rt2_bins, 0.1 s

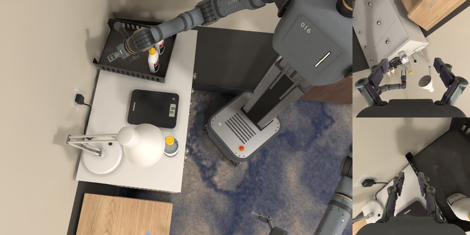R 565 -508 1122, 37 -52 -77, -92 -10 -37, 36. L 594 313 1096, 37 -76 -53, 89 14 42, 106. Camera 721 95 2077, -19 -23 -95, -78 62 0

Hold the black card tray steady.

0 129 128 122 120 134 140 168 128 128 128 128 128 128 0
